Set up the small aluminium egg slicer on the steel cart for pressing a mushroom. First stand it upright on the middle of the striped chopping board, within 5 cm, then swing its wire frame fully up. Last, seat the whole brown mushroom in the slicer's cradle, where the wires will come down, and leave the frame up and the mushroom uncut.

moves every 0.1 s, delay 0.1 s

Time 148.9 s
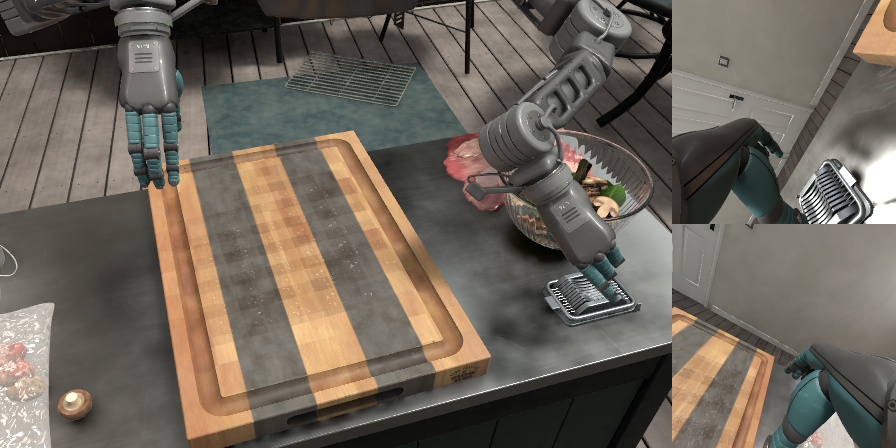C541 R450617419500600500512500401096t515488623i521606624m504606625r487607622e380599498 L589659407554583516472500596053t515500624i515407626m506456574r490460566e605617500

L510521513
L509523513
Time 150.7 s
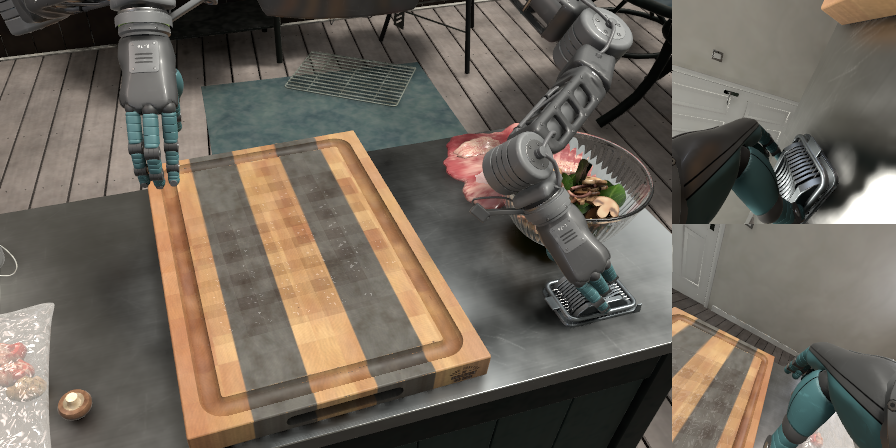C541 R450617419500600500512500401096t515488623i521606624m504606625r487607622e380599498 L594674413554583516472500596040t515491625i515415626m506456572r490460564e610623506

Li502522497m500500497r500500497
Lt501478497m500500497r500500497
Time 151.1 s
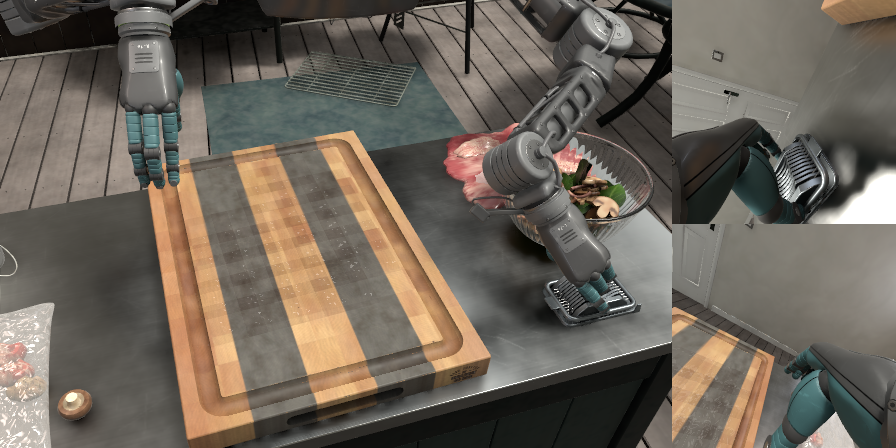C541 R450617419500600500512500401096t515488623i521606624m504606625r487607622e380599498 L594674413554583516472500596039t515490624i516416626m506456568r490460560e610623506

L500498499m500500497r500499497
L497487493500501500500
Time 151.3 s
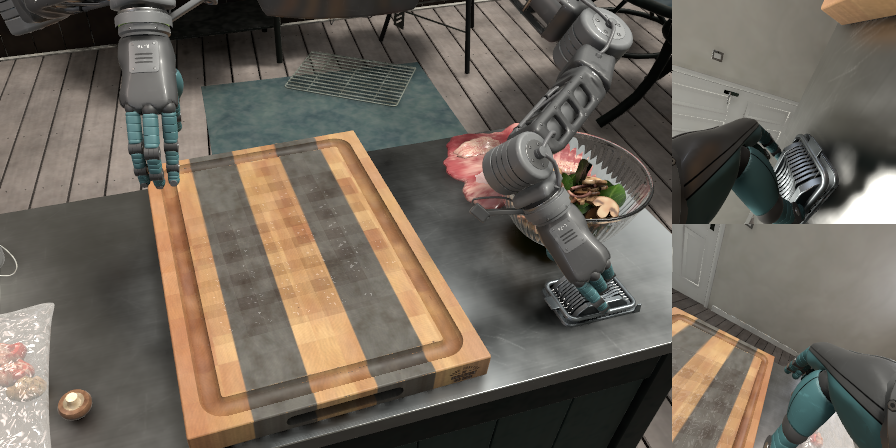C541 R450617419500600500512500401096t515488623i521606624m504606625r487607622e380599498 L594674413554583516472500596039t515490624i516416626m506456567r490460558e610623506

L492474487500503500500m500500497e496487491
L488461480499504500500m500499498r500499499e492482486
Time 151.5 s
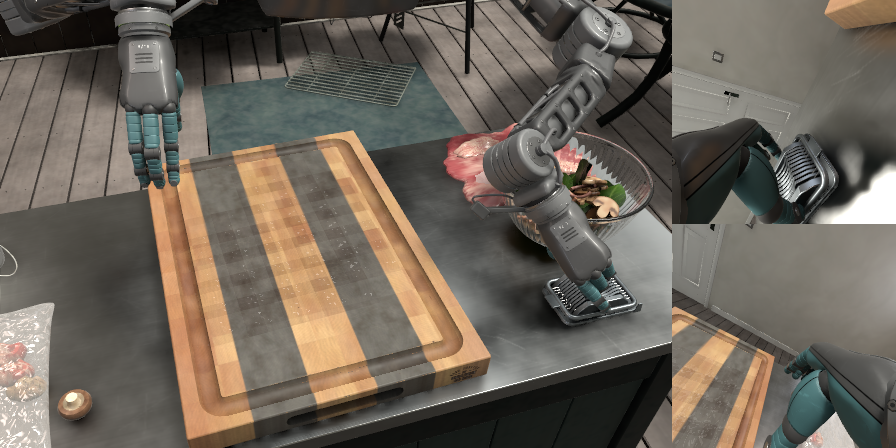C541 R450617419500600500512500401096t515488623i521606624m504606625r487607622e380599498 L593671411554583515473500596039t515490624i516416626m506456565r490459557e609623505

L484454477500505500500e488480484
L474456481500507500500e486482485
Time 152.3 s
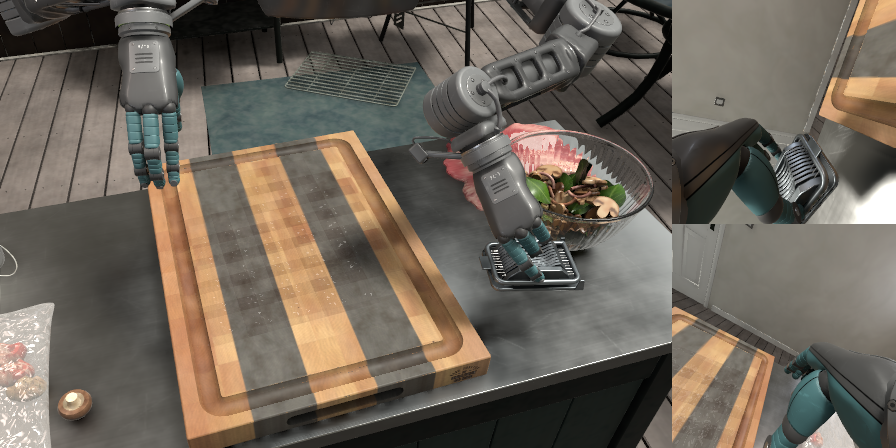C541 R450617419500600500512500401096t515488623i521606624m504606625r487607622e380599498 L563649406556583501498500600040t515490624i516416626m506455563r490458556e599614496

L445501515500511500500t502477497i501522497r500499500e482502493
L445502515500510500500e479501492
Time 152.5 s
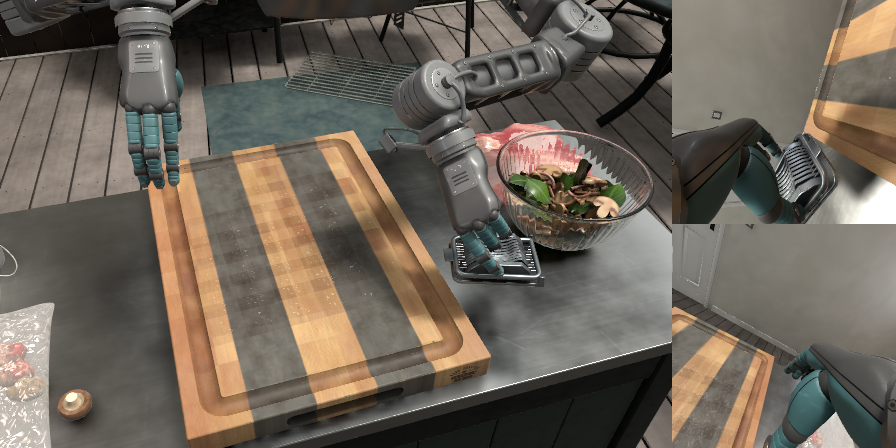C541 R450617419500600500512500401096t515488623i521606624m504606625r487607622e380599498 L551649409556583496506500600040t515490624i516416626m506455563r490458556e595616494

L446501515500510500500e477501492
L446501514500510500500
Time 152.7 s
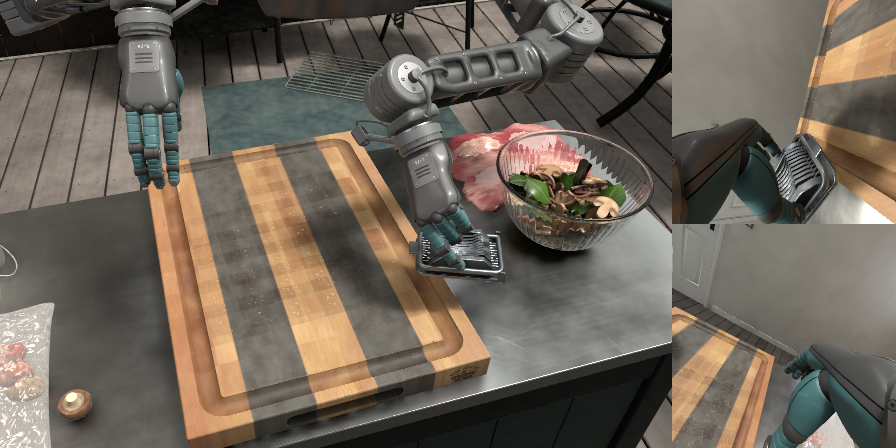C541 R450617419500600500512500401096t515488623i521606624m504606625r487607622e380599498 L539650412555583492513500599040t516490624i515416625m506455563r490457556e591616493

L446500514500511500500
L445502515500511500500
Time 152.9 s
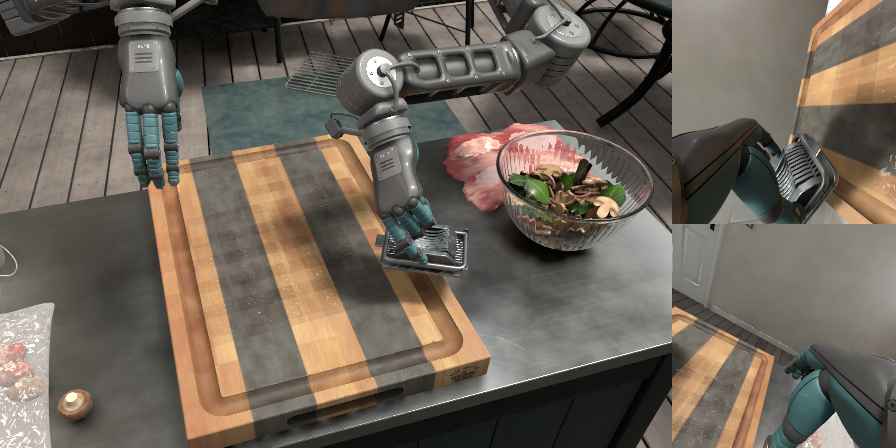C541 R450617419500600500512500401096t515488623i521606624m504606625r487607622e380599498 L528650415555583488520501598040t516490624i515416625m506455563r490457556e586616491

L445502515500511500500
L445502515500510500500e469499495
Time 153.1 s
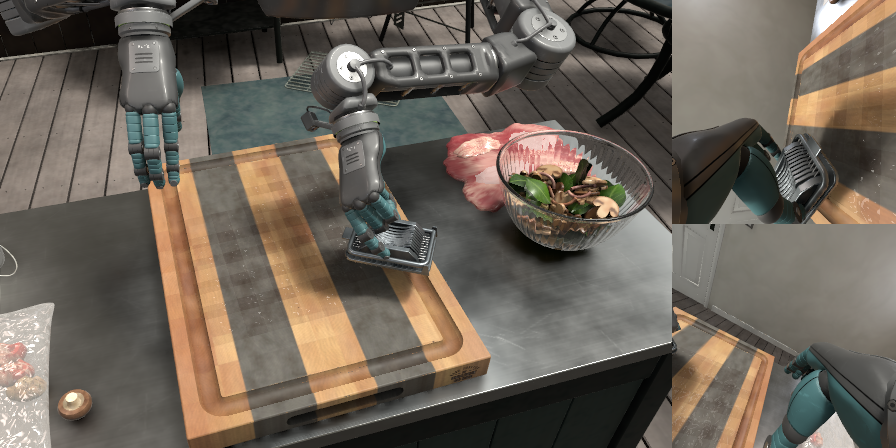C541 R450617419500600500512500401096t515488623i521606624m504606625r487607622e380599498 L516650418554583484529500596040t516490624i515416625m506455563r490457556e580617490

L446503515500510500500e468498496
L448509517500509500500e469502499
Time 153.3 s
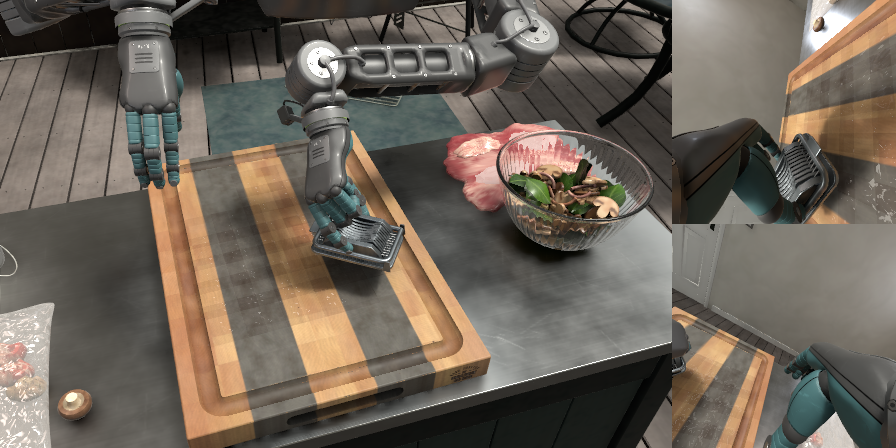C541 R450617419500600500512500401096t515488623i521606624m504606625r487607622e380599498 L504651421553583480535500593040t516490624i515416625m506455563r490457556e573617489

L451516520500508501500e471500499
L458522520500507501500e475498499
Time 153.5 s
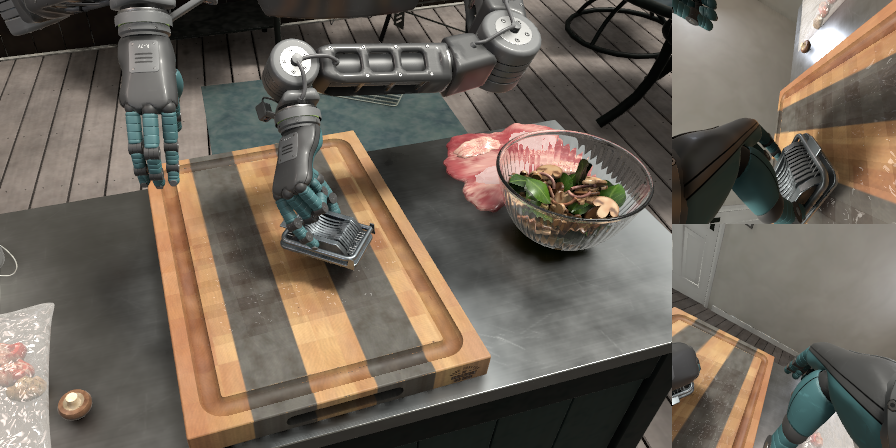C541 R450617419500600500512500401096t515488623i521606624m504606625r487607622e380599498 L494653424551583477541500591040t516490624i515416625m506455563r490457556e566617489

L467522517500505500500e479500501
L480519511500503500500
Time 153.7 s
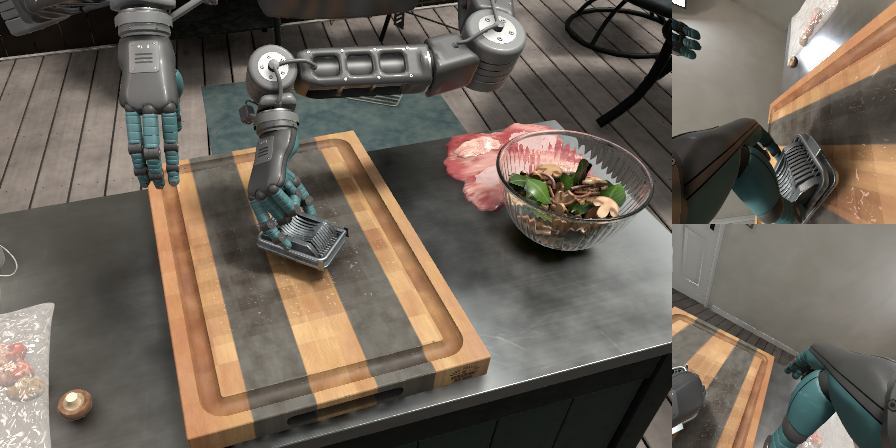C541 R450617419500600500512500401096t515488623i521606624m504606625r487607622e380600498 L485658428550583474546500589040t516490624i515416625m506455563r490457556e561617488

L491513505
L499507501
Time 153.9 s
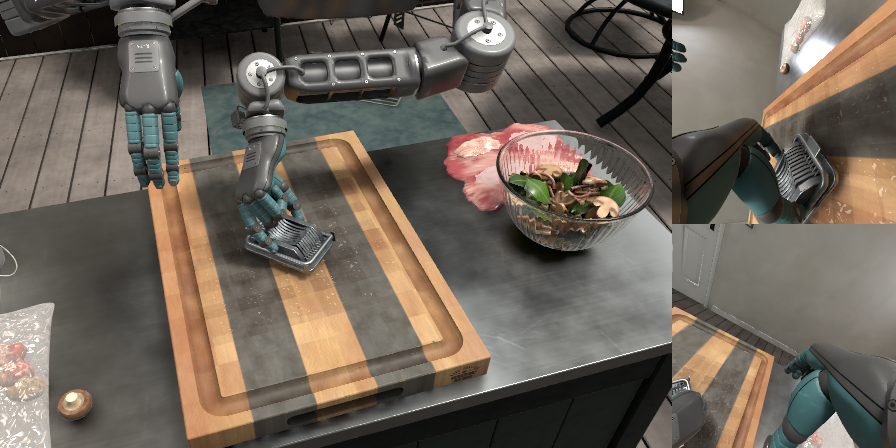C541 R450617419500600500512500401096t515488623i521606624m504606625r487607622e380599498 L481662430549583473547500588040t516490624i515416625m506455563r490457556e558618489

hold
hold
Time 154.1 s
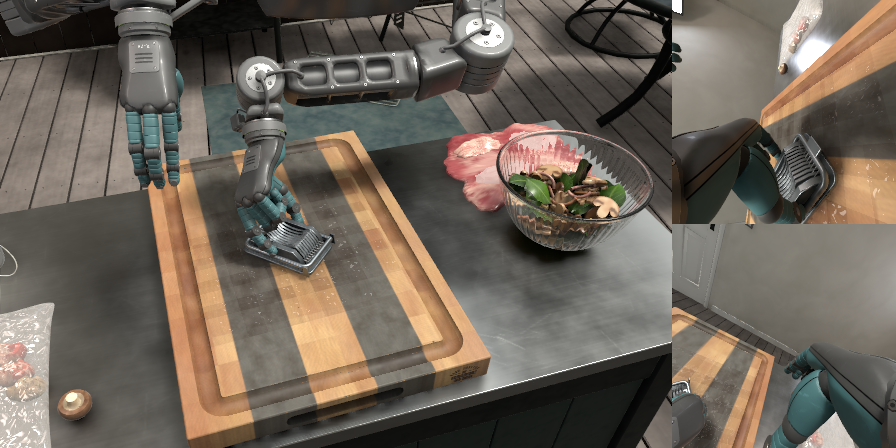C541 R450617419500600500512500401096t515488623i521606624m504606625r487607622e380599498 L481663430549583473547500588040t516490624i515416625m506455563r490457556e557618489

hold
Lt500489499i501511499
Lt500501500i500501500
Lt500502500i500498500
Lt500504500i500496500
Lt500510500i500490500m500501503r500501502
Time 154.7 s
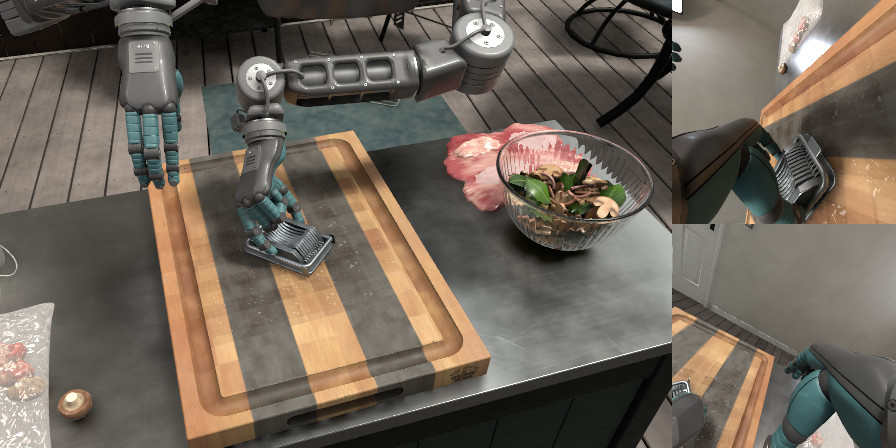C541 R450617419500600500512500401096t515488623i521606624m504606625r487607622e380599498 L481663430549583473547500588043t515492624i515414625m506455563r490457556e557619489

Lt500516500i500485500m500500506r500502506
Lt500511500i500490500m500500506r500503507
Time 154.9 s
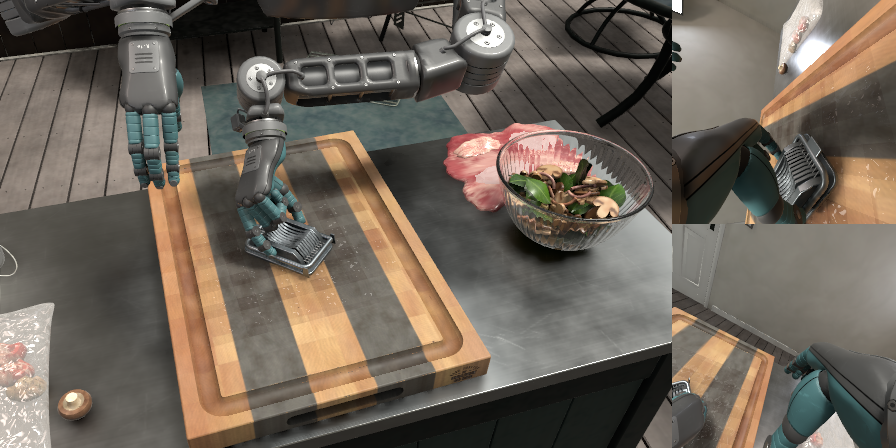C541 R450617419500600500512500401096t515488623i521606624m504606625r487607622e380599498 L481663430549583473547500588048t515496624i515410625m506456564r490457556e557619489

Lm500500506r500502506
L498500501501500502500t500499500m500501505r500501504
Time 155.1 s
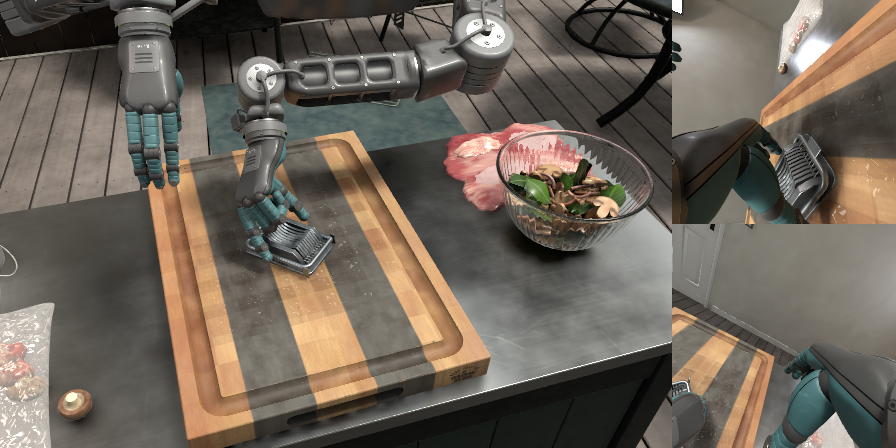C541 R450617419500600500512500401096t515488623i521606624m504606625r487607622e380599498 L481663430549583473547500588064t515507625i515400625m506456568r490459561e557619489

L496500502503500505500m500501504r500500503
L495499503505501508500
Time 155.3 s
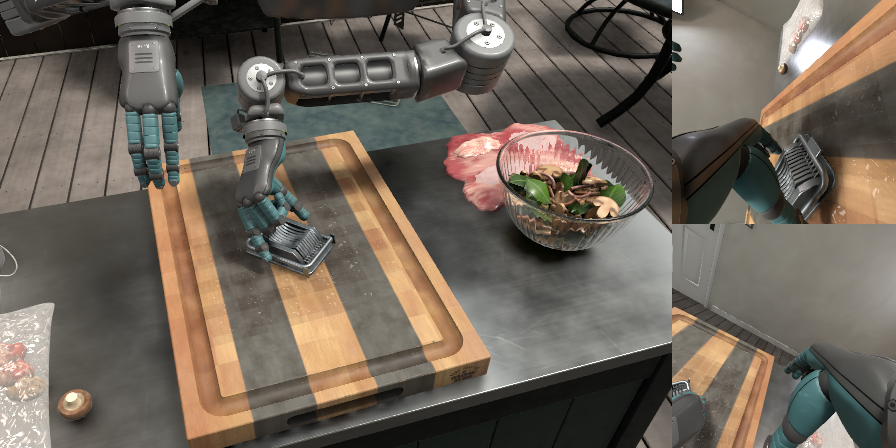C541 R450617419500600500512500401096t515488623i521606624m504606625r487607622e380599498 L481663430548583474547501588063t515506625i515400625m506456572r490460564e557619489

L494499503505501509500e507495498
L494499503505500509500e508488496
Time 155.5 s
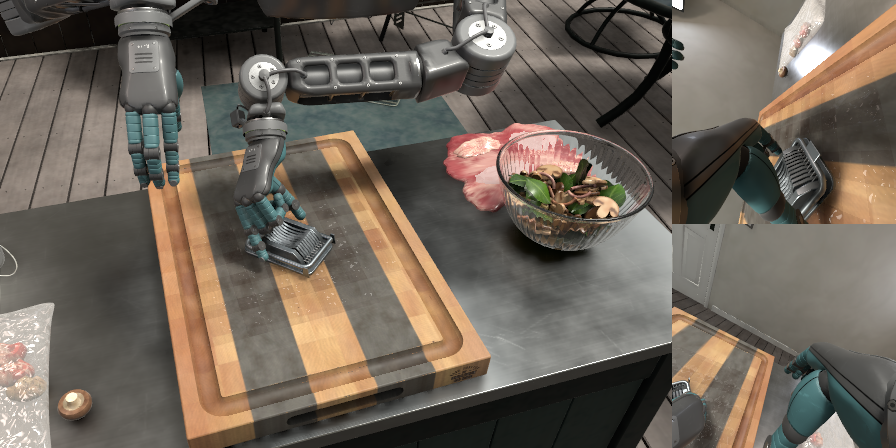C541 R450617419500600500512500401096t515488623i521606624m504606625r487607622e380599498 L480663431544587476548500588062t515506625i515400625m506457574r490460566e558620490

L494499503505500509500e508486495
L494500503506501510500e508493497
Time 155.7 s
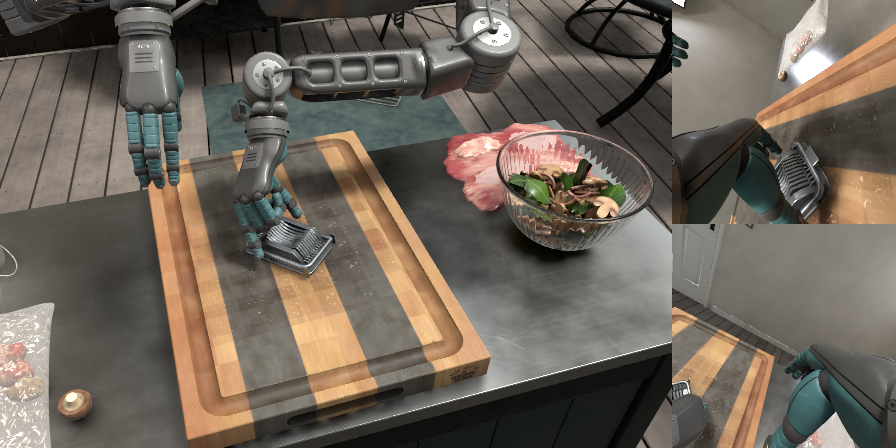C541 R450617419500600500512500401096t515488623i521606624m504606625r487607622e380599498 L478663432538590479548500588062t515506625i515400625m506457574r490460566e560617489

L494499504506501510500
L494500503505500510500
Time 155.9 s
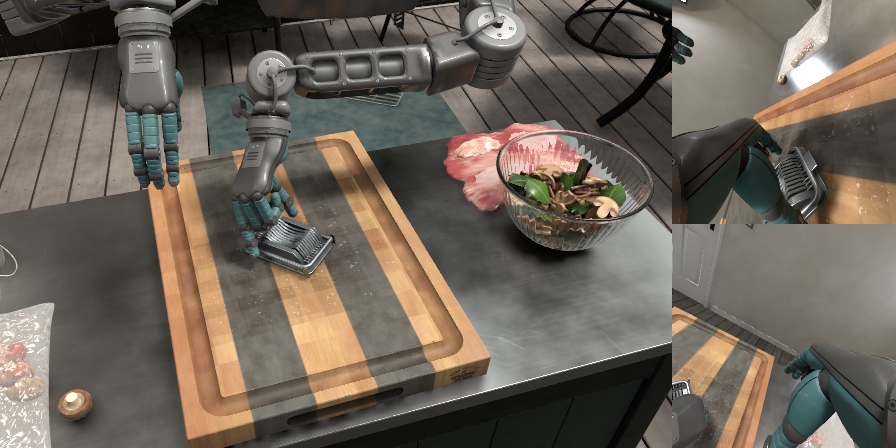C541 R450617419500600500512500401096t515488623i521606624m504606625r487607622e380599498 L477663433531593483548500588062t515506625i515400625m506457574r490460566e562615488

L494502503505500509500
L495505502504501507500
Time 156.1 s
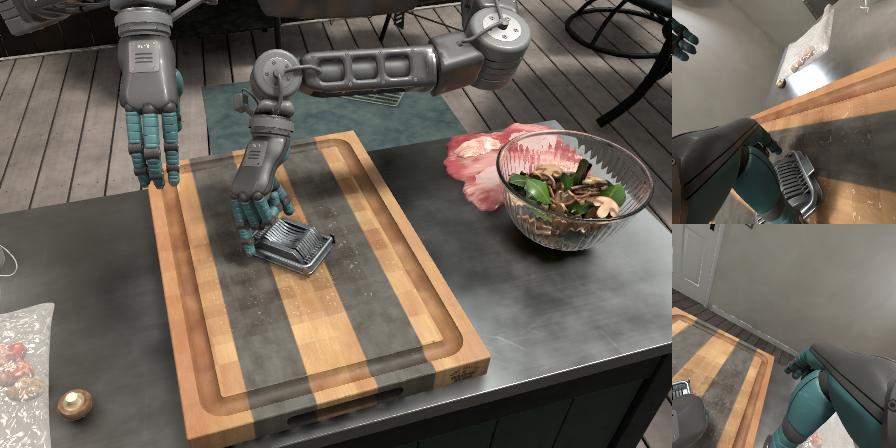C541 R450617419500600500512500401096t515488623i521606624m504606625r487607622e380599498 L475663434524596487548500588062t515506625i515400625m506457574r490460566e563616488

L497509501
L500510501
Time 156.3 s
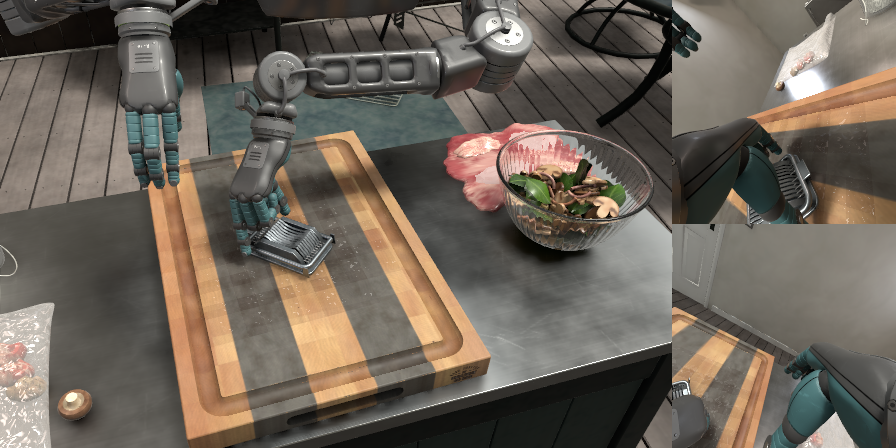C541 R450617419500600500512500401096t515488623i521606624m504606625r487607622e380599498 L474664434519598489549500587062t515506625i515400625m506457574r490460566e564618489

hold
hold
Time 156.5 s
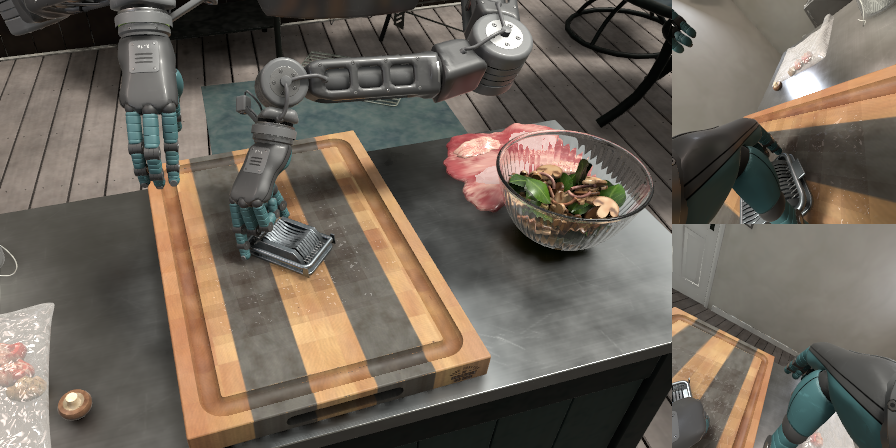C541 R450617419500600500512500401096t515488623i521606624m504606625r487607622e380599498 L474666435518598490549500587062t515506625i515400625m506457574r490460566e564619489

L500500499
Lt500489500i500511500
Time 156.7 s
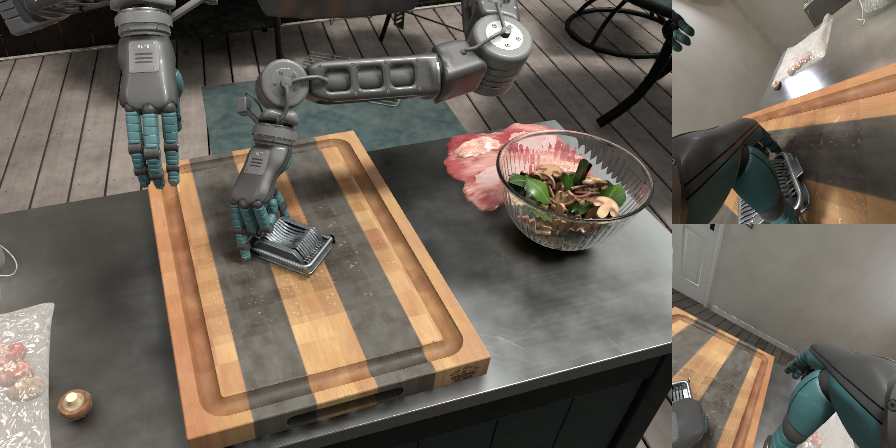C541 R450617419500600500512500401096t515488623i521606624m504606625r487607622e380599498 L474666435518598490549500587062t515506625i515400625m506457574r490460566e564619489

hold
Lt500490499i500510499
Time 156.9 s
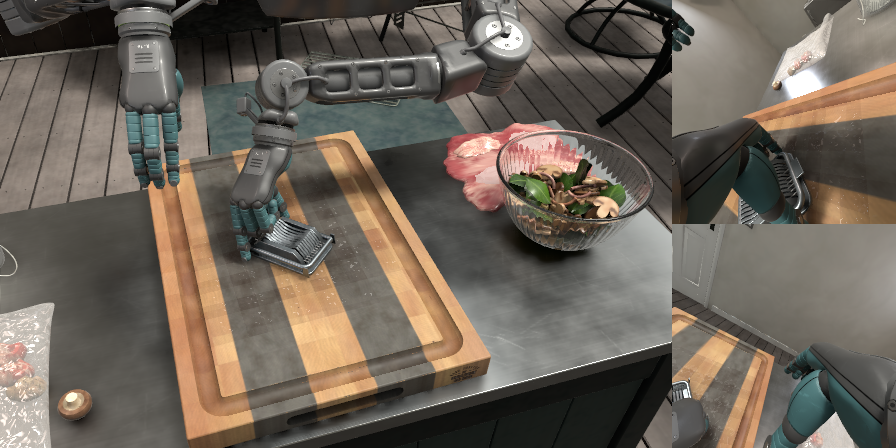C541 R450617419500600500512500401096t515488623i521606624m504606625r487607622e380599498 L474666434518598490549500587058t515503625i515403626m506457574r490460566e564619489

Lt500501500i500498500
Lt500497501i500502501m500500498r500500498
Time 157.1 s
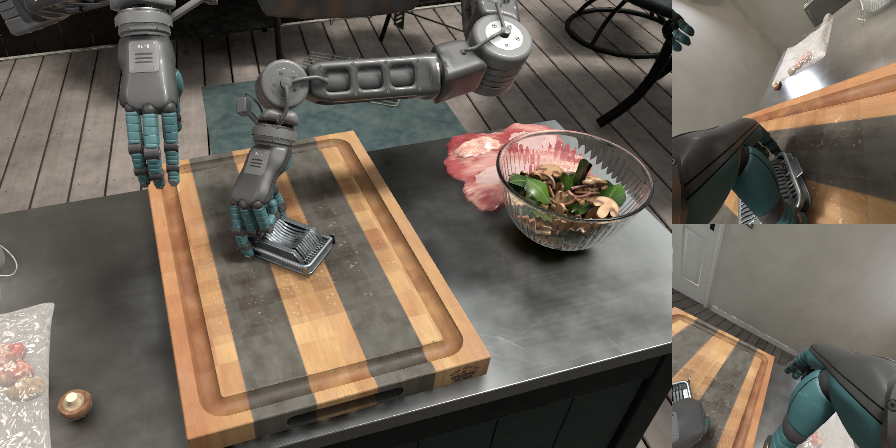C541 R450617419500600500512500401096t515488623i521606624m504606625r487607622e380599498 L474666434518598490549500587051t515498624i515408625m506457574r490460566e564619489

Lm500500497r500500497
Lt500494500i501507500m500500497
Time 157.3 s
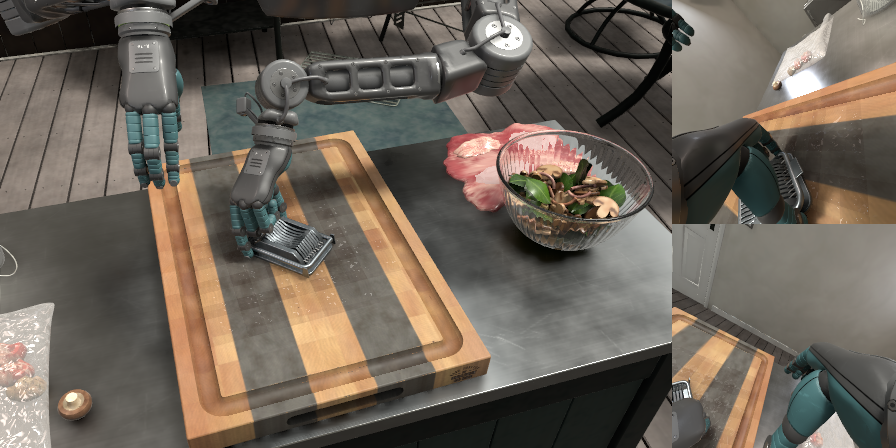C541 R450617419500600500512500401096t515488623i521606624m504606625r487607622e380599498 L474666434518598490549500587052t515499625i515407626m506457573r490460566e564619489

Lm500500497r500500497
Lm500500497r500500497
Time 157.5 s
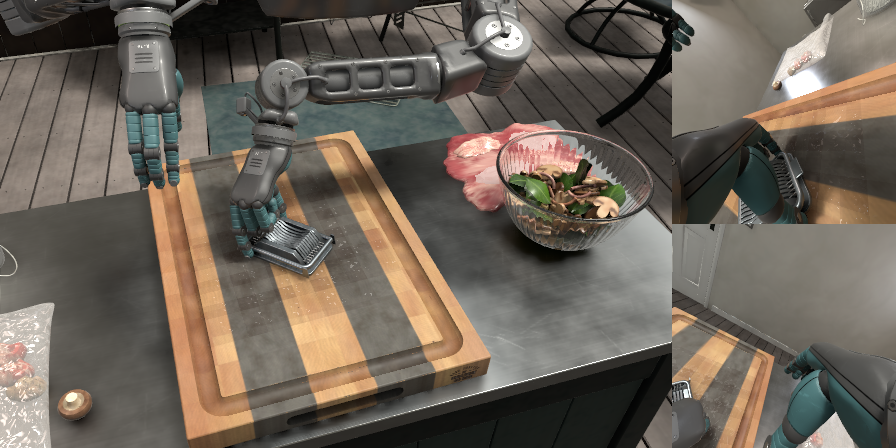C541 R450617419500600500512500401096t515488623i521606624m504606625r487607622e380599498 L474666434518598490549500587051t515498625i515408626m506457571r490460563e564619489

Lt501494501m500500497
Li500504501r500499498
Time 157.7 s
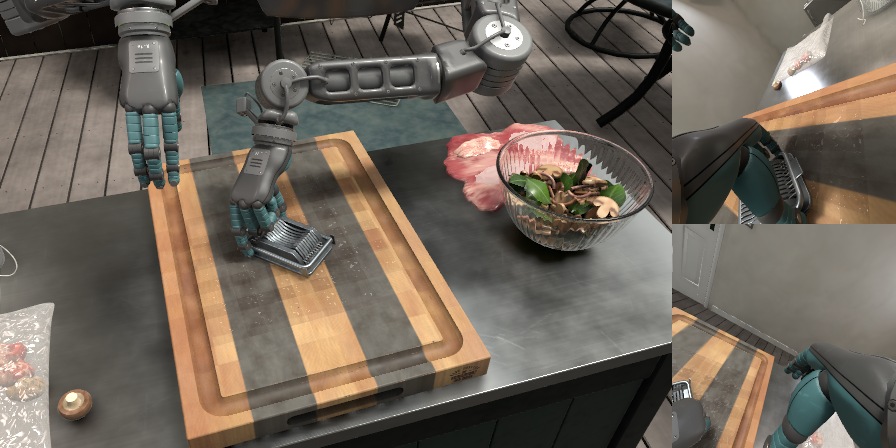C541 R450617419500600500512500401096t515488623i521606624m504606625r487607622e380599498 L474666434518598490549500587050t515498624i515409625m506457569r490460561e564619489

L500499500m500499498
L500496500
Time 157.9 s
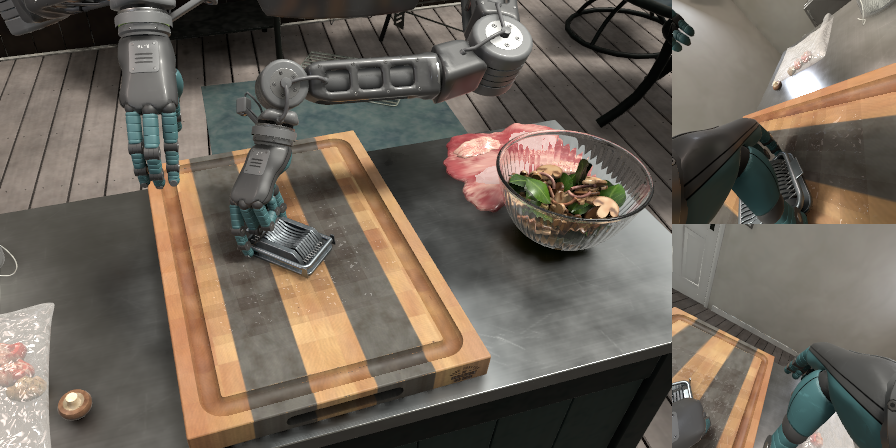C541 R450617419500600500512500401096t515488623i521606624m504606625r487607622e380599498 L474666434518598490549500587050t515498625i515409626m506457567r490459560e564619489

L501490500
L502484499499500499500
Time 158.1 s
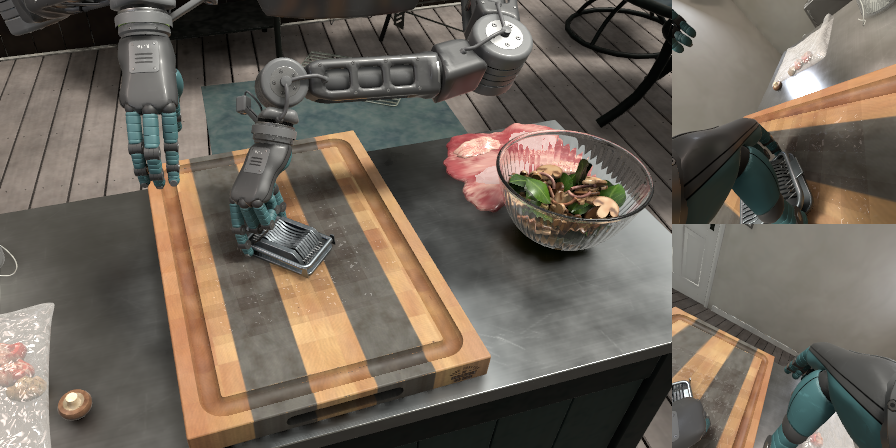C541 R450617419500600500512500401096t515488623i521606624m504606625r487607622e380599498 L474665434518598490549500587050t515497625i515408626m506456566r490459560e564619489

L505479497500500500500
L507477496501500501500
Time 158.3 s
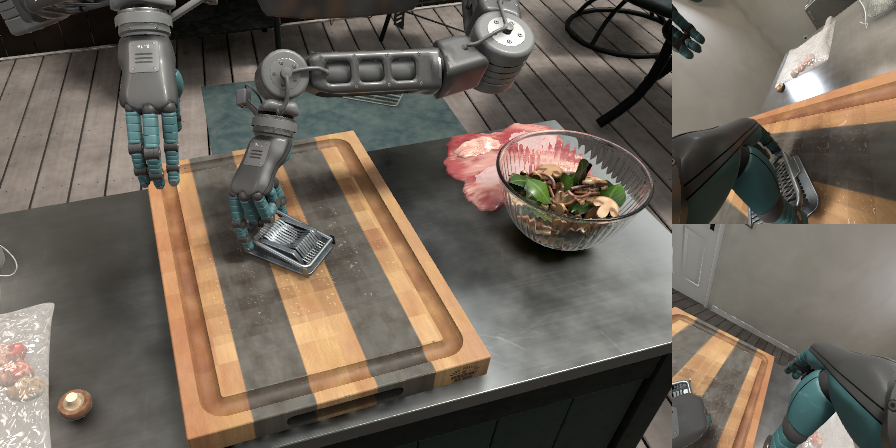C541 R450617419500600500512500401096t515488623i521606624m504606625r487607622e380599498 L474661434519598489549500587050t516497625i515408626m506456566r490459560e564618489

L510476494502500504500e513490497
L512477493504500507500
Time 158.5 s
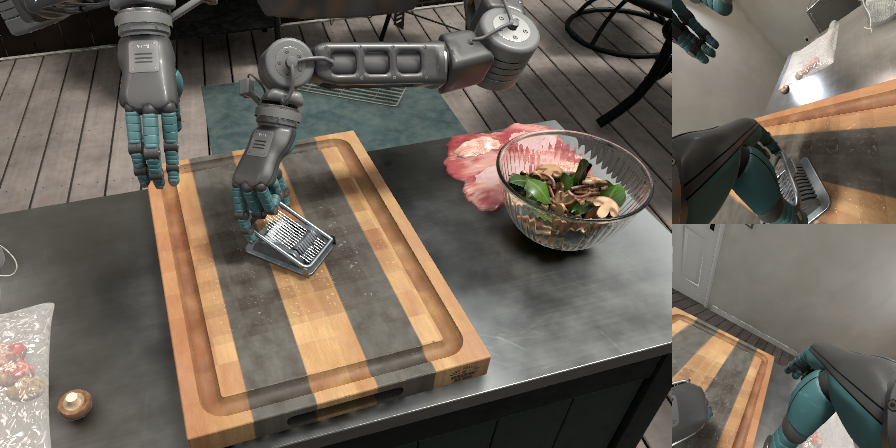C541 R450617419500600500512500401096t515488623i521606624m504606625r487607622e380599498 L476656433517598490549500587050t516497625i515408626m506456566r490459560e566616488

L515480492506500510500
L516484492508500513500
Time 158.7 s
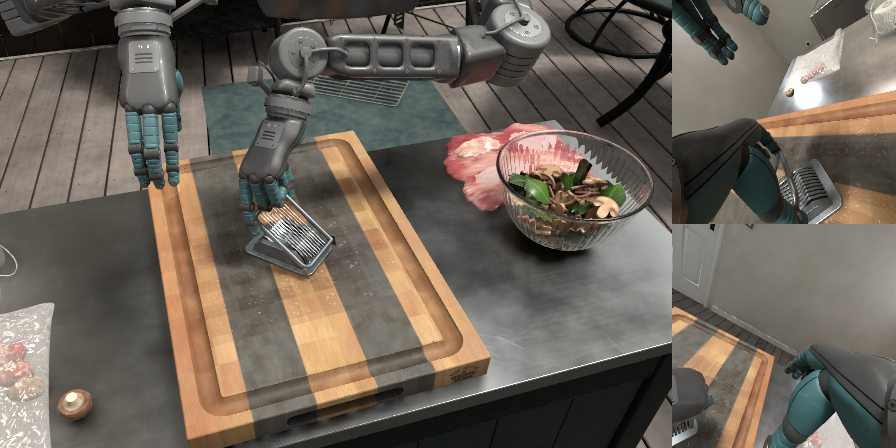C541 R450617419500600500512500401096t515488623i521606624m504606625r487607622e380600498 L478652432511599493549500587050t516497625i515408626m506456566r490459560e569614488

L516487492508500515500
L515490492509500516500
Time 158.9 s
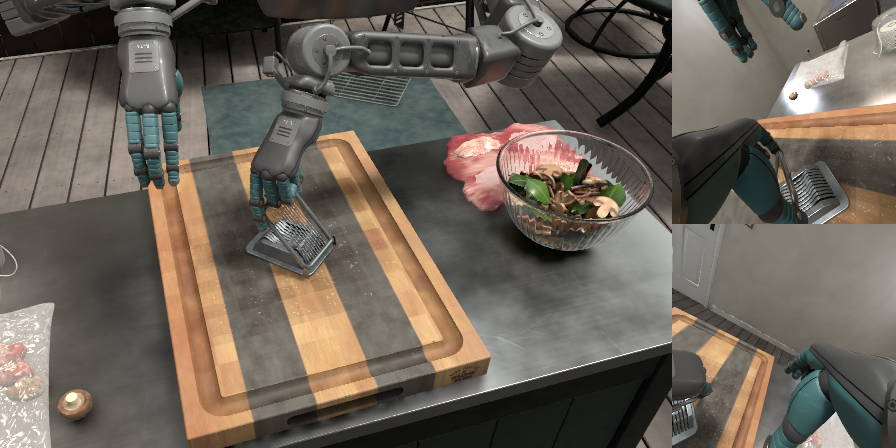C541 R450617419500600500512500401096t515488623i521606624m504606625r487607622e380600498 L481648430501600499549500587050t516497625i515408626m506456566r490459560e574615488

L515492491509500516500
L515493491509500517500
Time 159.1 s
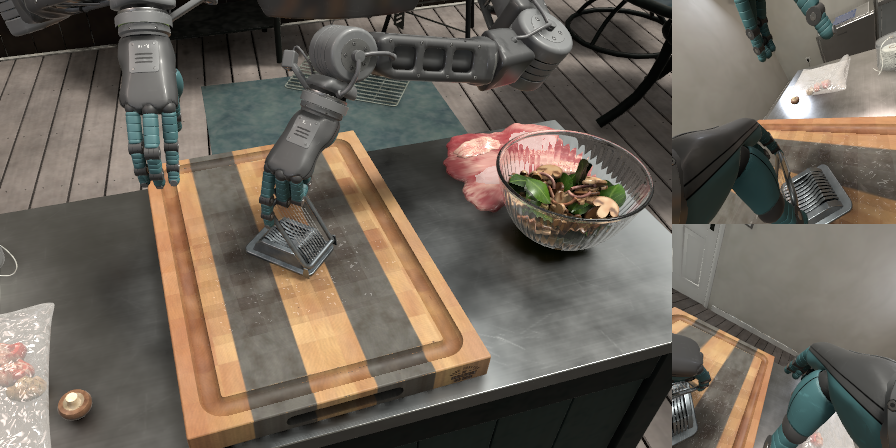C541 R450617419500600500512500401096t515488623i521606624m504606625r487607622e380600498 L484646429490599506549500587050t516497625i515408626m506456566r490459560e578617490

L516494491510500517500
L516496491510500517500
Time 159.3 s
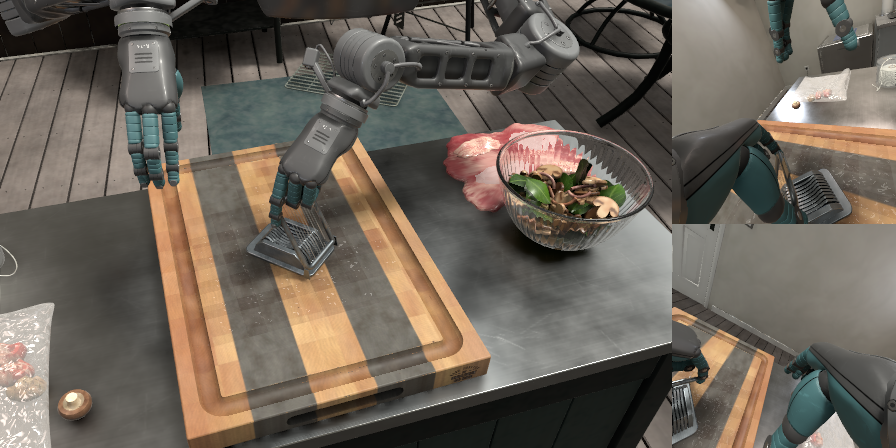C541 R450617419500600500512500401096t515488623i521606624m504606625r487607622e380600498 L487645427477597512549501587050t516497625i515408626m506456566r490459560e582620491

L516497490510500517500
L517499491510500518500
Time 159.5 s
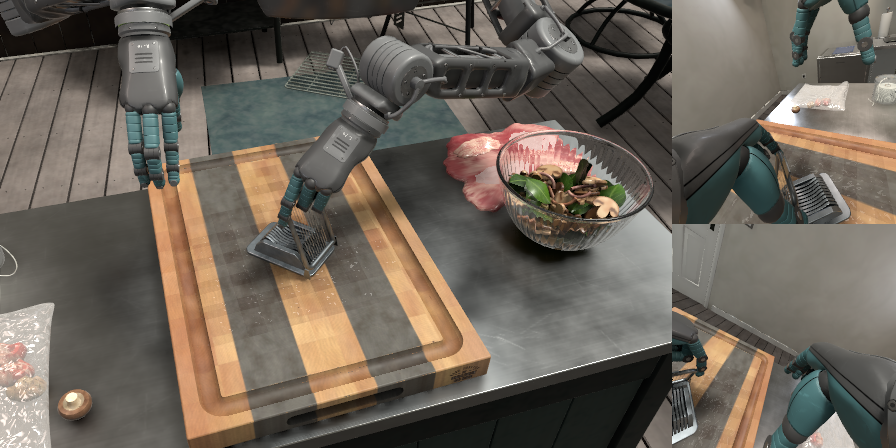C541 R450617419500600500512500401096t515488623i521606624m504606625r487607622e380600498 L490644426466592519549500587050t516497625i515409626m506456566r490459560e585622493

L517500491510500518500
L516502491510500517500
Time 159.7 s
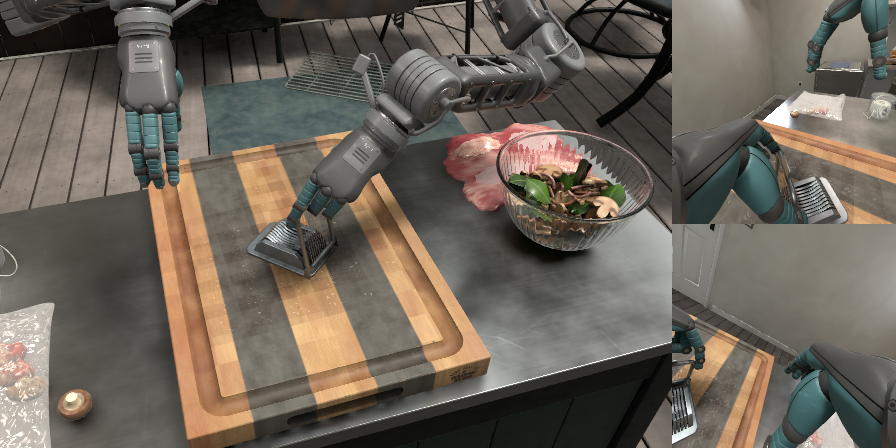C541 R450617419500600500512500401096t515488623i521606624m504606625r487607622e380600498 L493643424454585526549500587050t516497625i515408626m506456566r490459560e587625495

L516504491510500517500
L516505491510500517500
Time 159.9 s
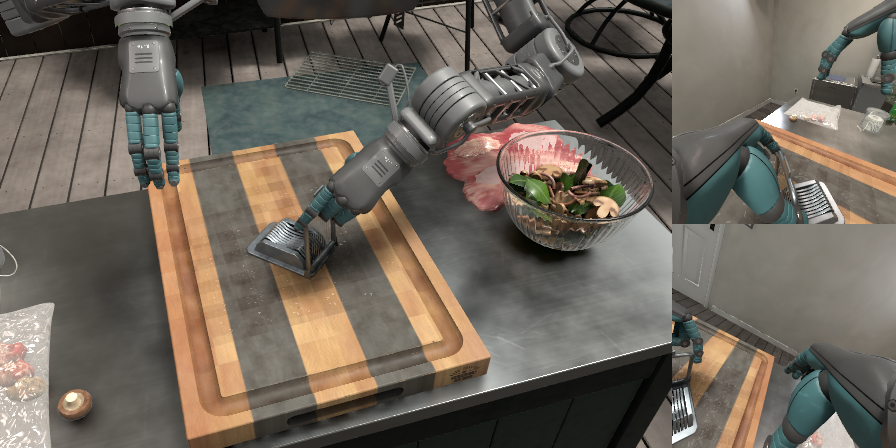C541 R450617419500600500512500401096t515488623i521606624m504606625r487607622e380600498 L496643422444576532549500587050t516497625i515409626m506456566r490459560e588628497

L516506491509500517500
L514507492509500517500
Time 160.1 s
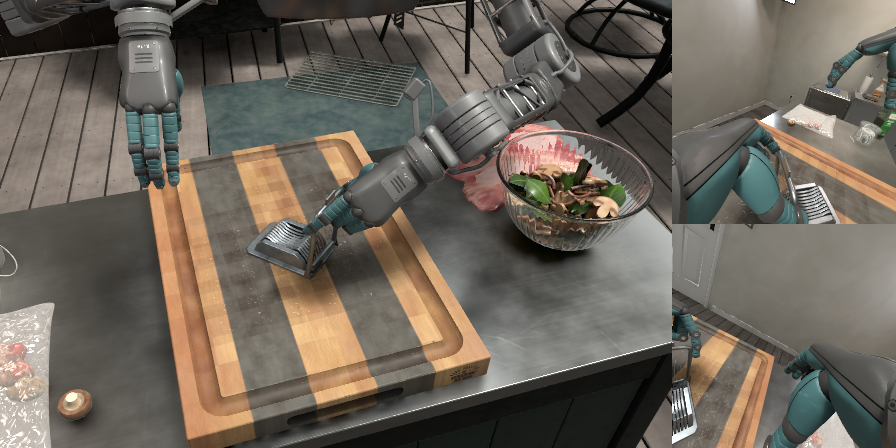C541 R450617419500600500512500401096t515488623i521606624m504606625r487607622e380600498 L499643420435566537549500587050t516497625i515409626m506456566r490459560e588631499

L511507494508500514500
L507506496506500510500
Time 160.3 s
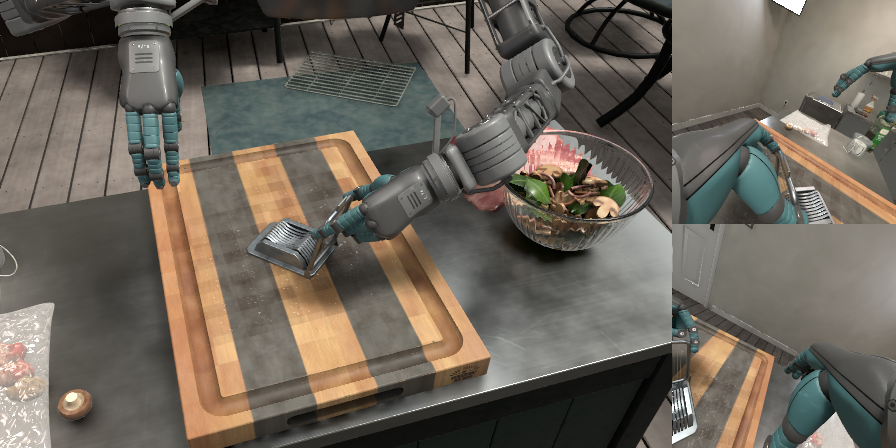C541 R450617419500600500512500401096t515488623i521606624m504606625r487607622e380600498 L502644419427555540549500587050t516497625i515409626m506456566r490459560e587634500

L503504498503500505500
L501503500501500502500
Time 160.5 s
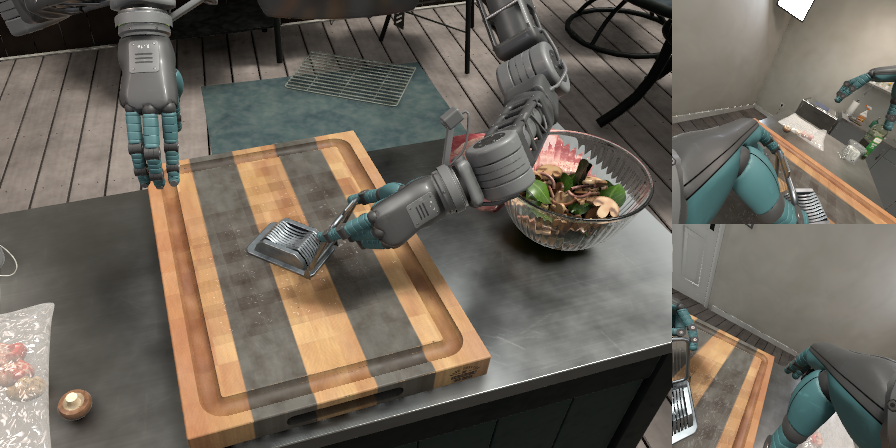C541 R450617419500600500512500401096t515488623i521606624m504606625r487607622e380600498 L503645418424549542549500587050t516497625i515409626m506456566r490459560e586636501

hold
Lt498496500i499505500r500499499
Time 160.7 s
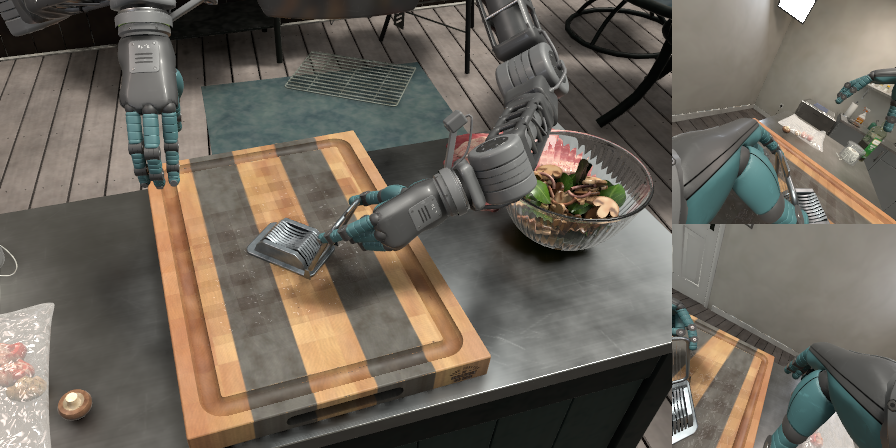C541 R450617419500600500512500401096t515488623i521606624m504606625r487607622e380600498 L503645418423548542549501587050t516497625i515409626m506456566r490459560e586636501

hold
Lt499498500i500503500
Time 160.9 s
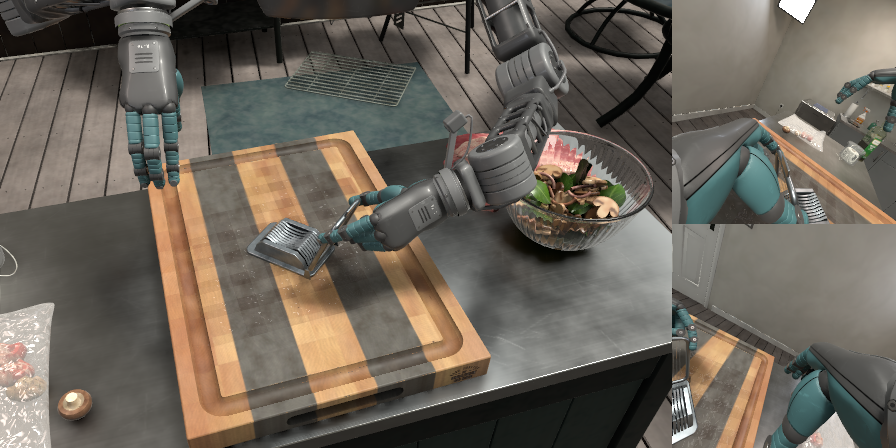C541 R450617419500600500512500401096t515488623i521606624m504606625r487607622e380600498 L503645418423548542549501587050t516497625i515409626m506456566r490458559e586636501

Lt501500500i501500500r500501501
Lt501502500i501497500
Lt500504500i500495500
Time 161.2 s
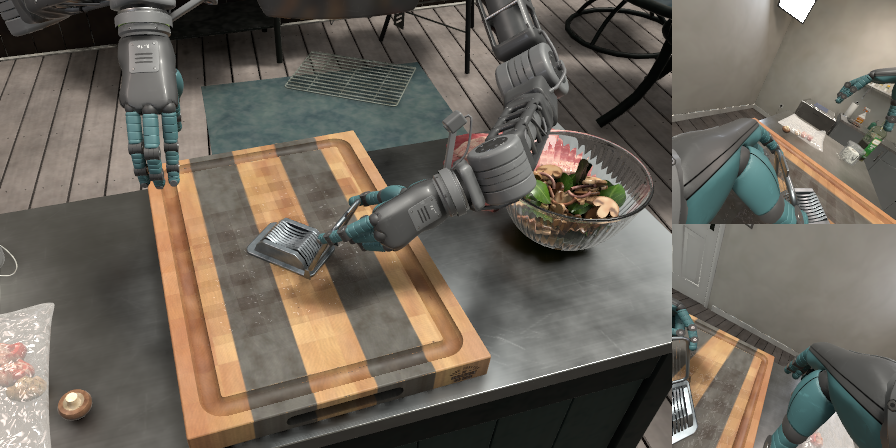C541 R450617419500600500512500401096t515488623i521606624m504606625r487607622e380600498 L503645418424549542549500587050t516497625i516408625m506456566r490459559e586636501

Lt500509500i500492500m500500502r500500502
Lt499508500i500492500m500501505r500501504
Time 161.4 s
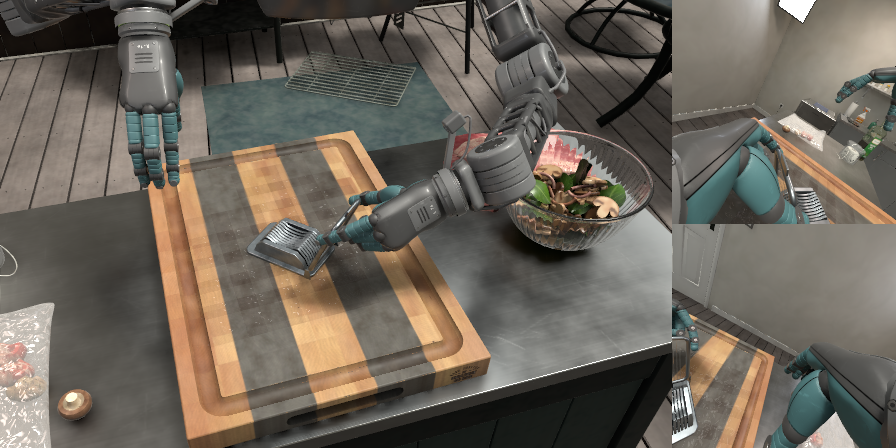C541 R450617419500600500512500401096t515488623i521606624m504606625r487607622e380600498 L503645418424549542549500587055t516500625i516404625m506456566r490459560e586636501

Lt499506499m500500506r500501505
Li500499500m500500505
